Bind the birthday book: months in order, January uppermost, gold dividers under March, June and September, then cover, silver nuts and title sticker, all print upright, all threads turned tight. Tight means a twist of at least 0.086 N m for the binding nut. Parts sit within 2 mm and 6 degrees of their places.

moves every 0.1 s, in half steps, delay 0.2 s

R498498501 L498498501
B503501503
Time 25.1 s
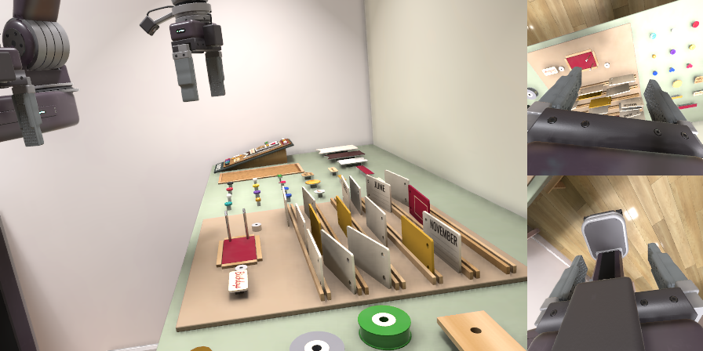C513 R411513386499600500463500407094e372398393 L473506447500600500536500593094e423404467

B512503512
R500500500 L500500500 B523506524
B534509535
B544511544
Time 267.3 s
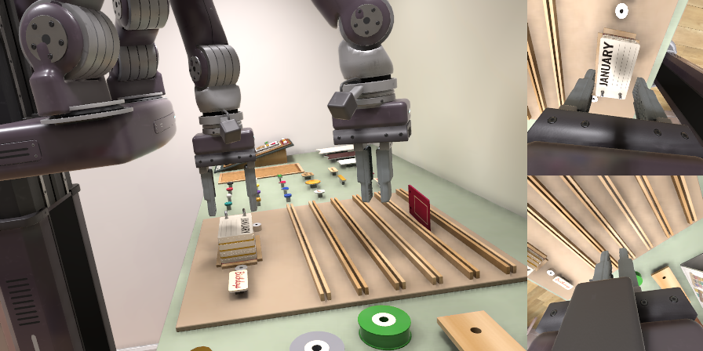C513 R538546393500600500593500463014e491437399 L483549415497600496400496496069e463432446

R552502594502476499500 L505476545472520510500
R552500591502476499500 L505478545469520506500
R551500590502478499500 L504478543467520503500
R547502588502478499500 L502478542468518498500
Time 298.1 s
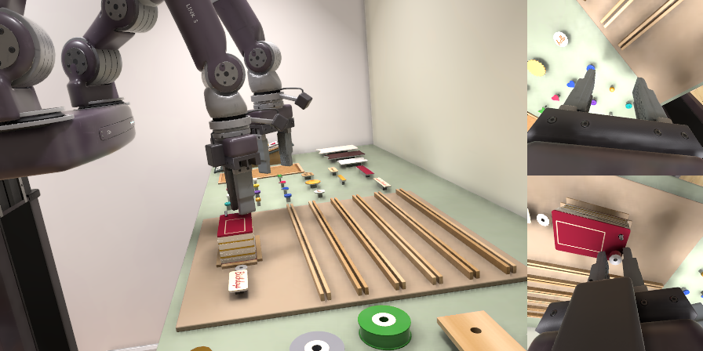C513 R485555423500600499453501588024e456434416 L502549469500600500428500431057e466433479

R498496501500464500500
R498498501500434500500
R498498501500408500500
R500498500500398500500
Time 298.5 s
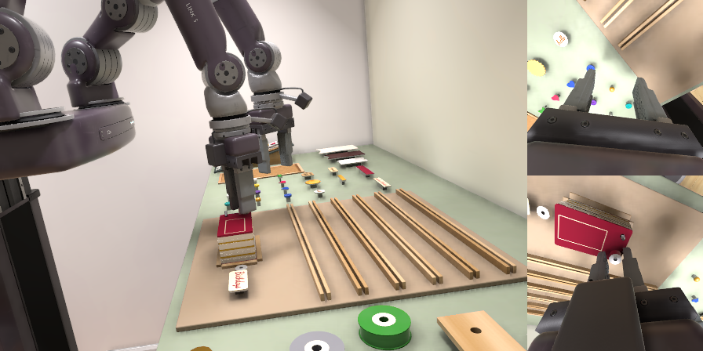C513 R485555423500600500441500581024e456434416 L502549469500600500428500431057e466433479

R500498500499396498500
R497498500499394498500
R497498500498396501500
R498500501498396501500
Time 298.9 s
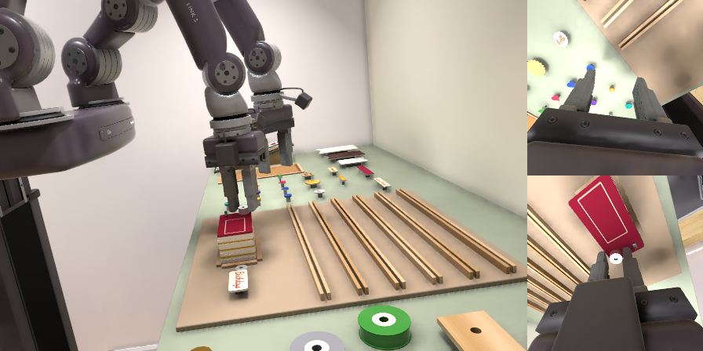C513 R485555423501600500400501509024e456434416 L502549469500600500428500431057e466433479

R498500501500394500500
R498498501500394500500e494502499 Le500500500
R498498501500396500500
R497498500498396501500
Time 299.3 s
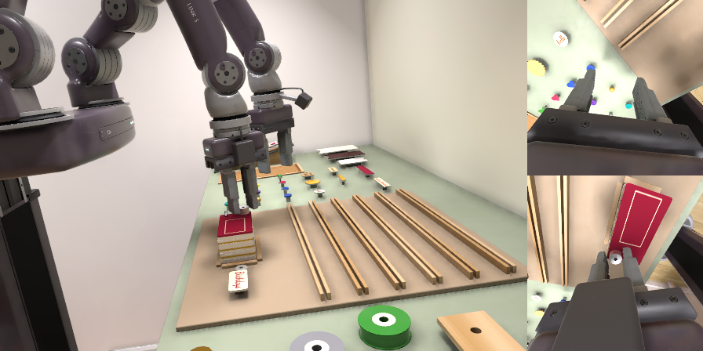C513 R485555423500600500418500443024e457434416 L502549469500600500428500431057e466433479

R497498500497394500500
R498498501499396498500
R498498501500396500500
R497498500498396501500
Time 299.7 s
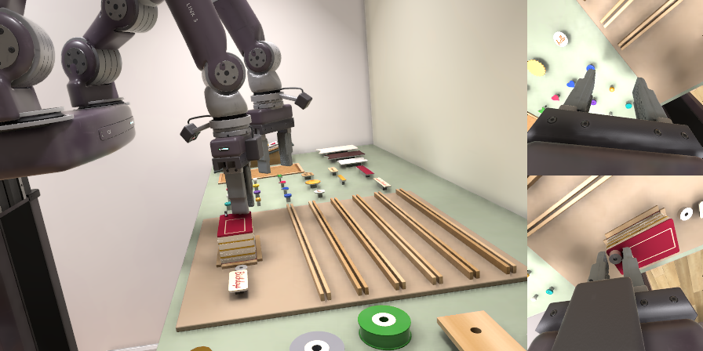C513 R485555423500600500484500401024e456434416 L502549469500600500428500431057e466433479

R497500500498394501500
R498500501500394500500
R498498501499396498500
R498498501499396498500
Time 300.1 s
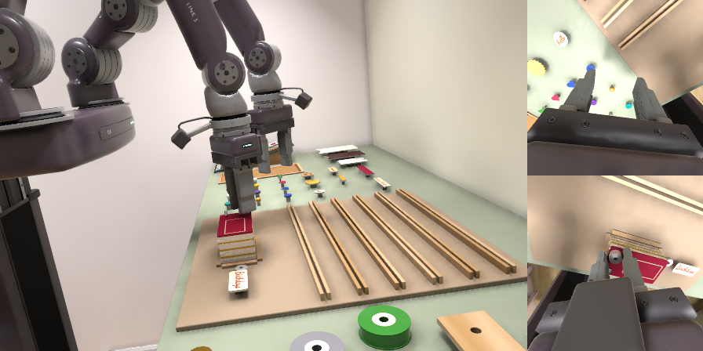C513 R485555423500600500568500427024e457434416 L502549469500600500428500431057e466433479

R500498500500394500500
R499498498498396501500
R497498500497402500500
R498498501499424498500
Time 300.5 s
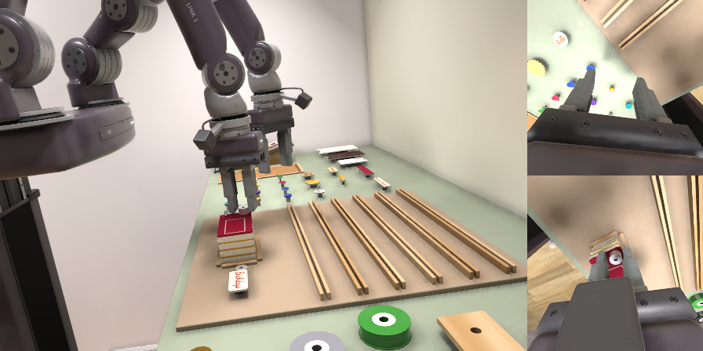C513 R485555423500600500599500488024e457434416 L502549469500600500428500431057e466433479

R498498501500450500500
R497498500500476500500
hold
hold
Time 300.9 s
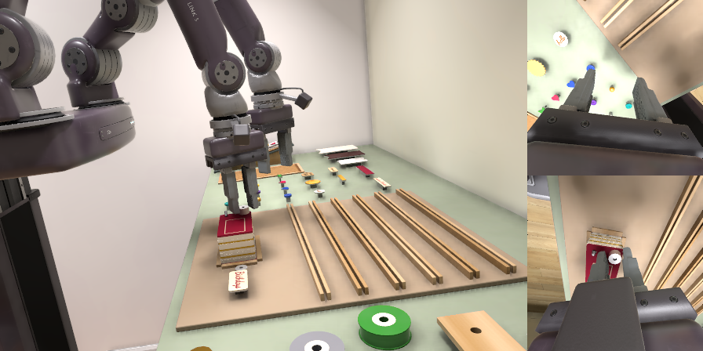C513 R485555423500600500589500545024e458433416 L502549469500600500428500431057e466433479

hold
hold
R498500501500500500476
hold
R497498500
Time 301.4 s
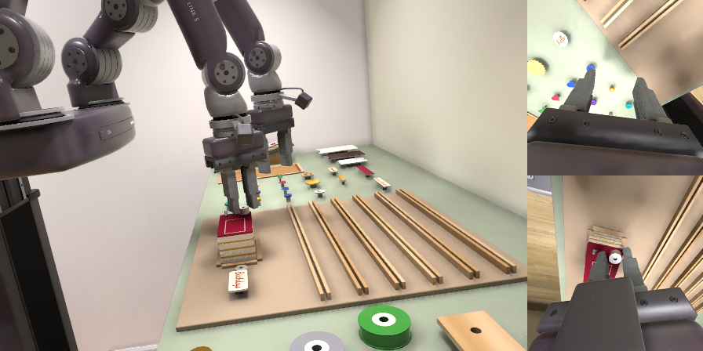C513 R485555423500600500588500547024e457433416 L502549469500600500428500431057e466433479

hold
R497498500500508500500
R498498501500524500500
R498498501500550500500e494504499 Le500500500
R498498501500580500500
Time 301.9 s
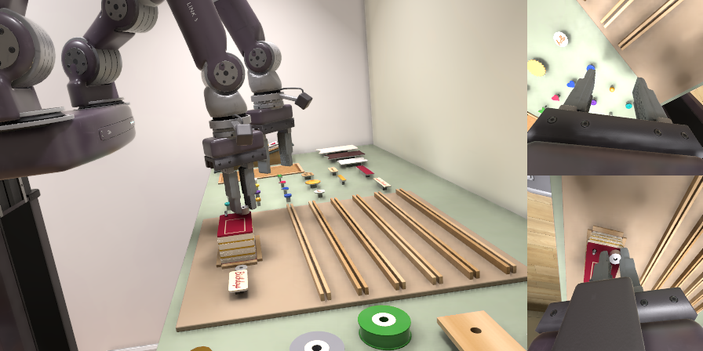C513 R485555423501600500589500546017e457433416 L502549469500600500428500431057e466433479

R498498501502600499500
R498498501503604500500
R498498501503604500500
R497498500500604500500
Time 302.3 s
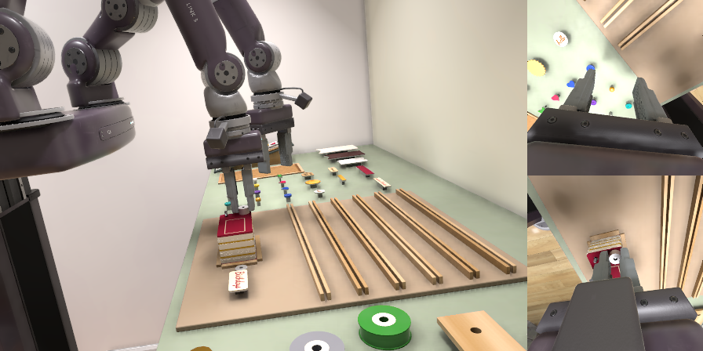C513 R485555423501600500598499481017e457434416 L502549469500600500428500431057e466433479

R496498501500604500500
R498498501502606499500
R498498501503606500500
R498498501503604500500
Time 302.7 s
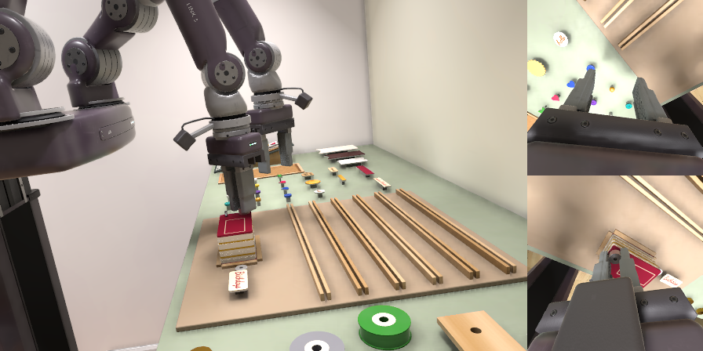C513 R485555423500600499563499423017e457434416 L502549469500600500428500431057e466433479

R498500501502604499500
R498500501502604499500
R498498501503606500500
R498498501503604500500
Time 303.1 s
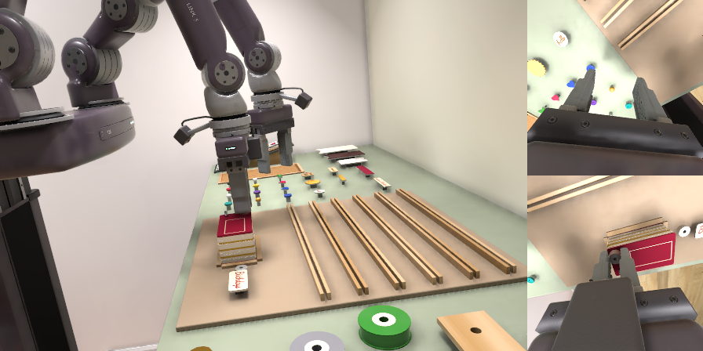C513 R485555423501600499488499401017e457434416 L502549469500600500428500431057e466433479

R498498501502604499500e493504498 Le500500500
R498498501502604499500
R497498500502604499500
R497500500502606499500
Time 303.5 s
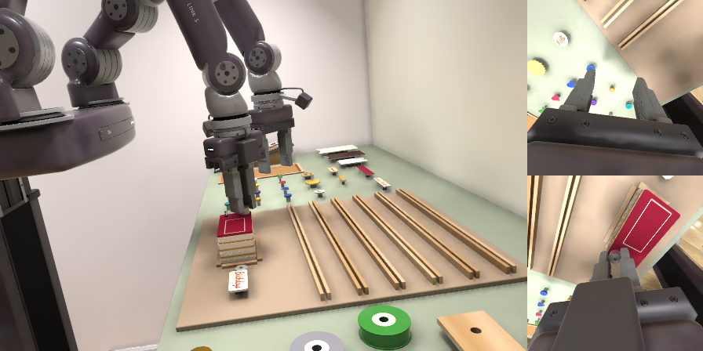C513 R485555423500600500415500448017e456434416 L502549469500600500428500431057e466433479

R498500501500606500500
R498500501500604500500
R497498500502604499500
R497498500502604499500
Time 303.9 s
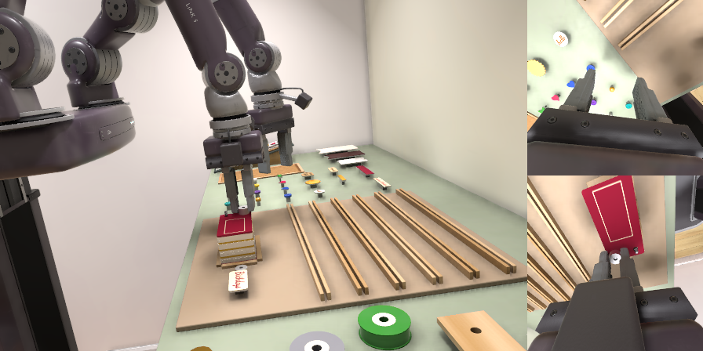C513 R485555423500600500401500516017e456434416 L502549469500600500428500431057e466433479

R497500500500588500500
R498500501500562500500
R498498501500536500510
R497498500500514500507
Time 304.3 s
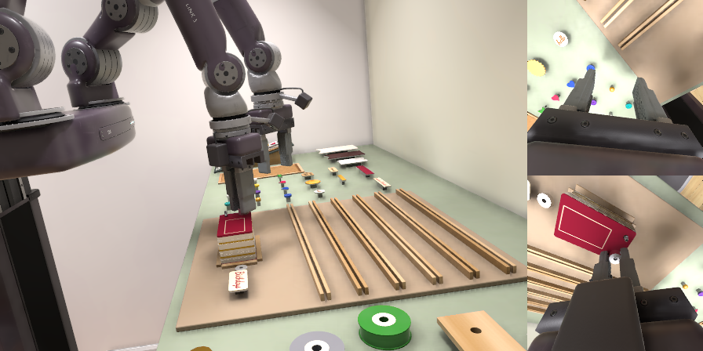C513 R485555423500600500439500579017e457434416 L502549469500600500428500431057e466433479

hold
hold
R498498501499492498500
R498498501499476498500
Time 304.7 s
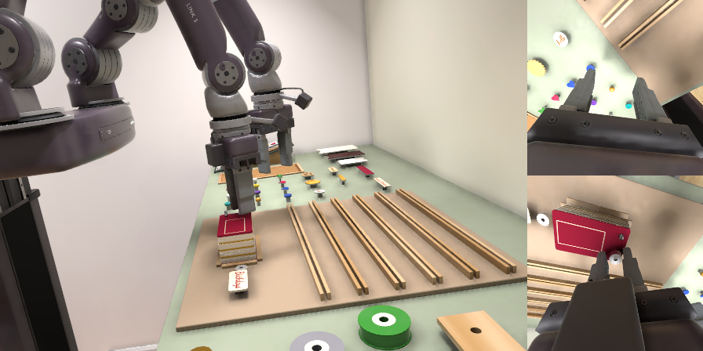C513 R485555423500600500453500588024e457434416 L502549469500600500428500431057e466433479

R498498501500450500500
R498500501500420500500
R497500500500402500500
R497498500500396500500
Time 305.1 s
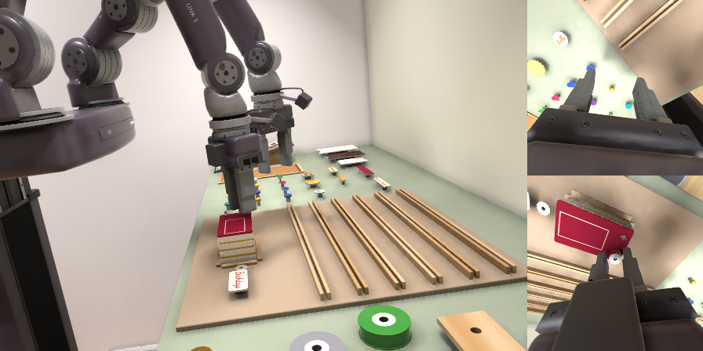C513 R485555423500600500430500571024e457434416 L502549469500600500428500431057e466433479

R498498501500394500500
R498498501497394500500
R498498501497394500500e494504499 Le502502499
R500498500500396500500
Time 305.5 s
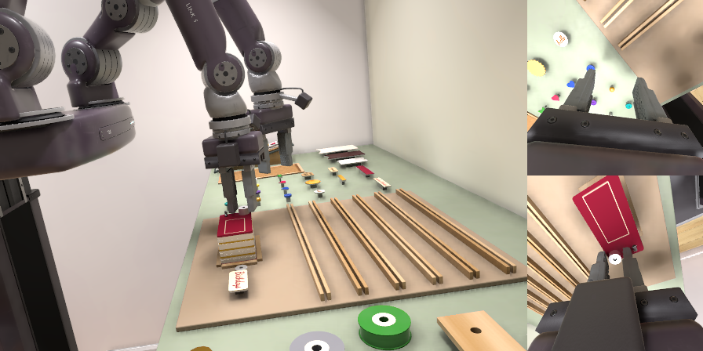C513 R485555423500600500400500510024e457434416 L502549469500600500428500431057e466433479

R497498500500396500500
R497498500498396501500
R498498501498396501500
R498500501500394500500
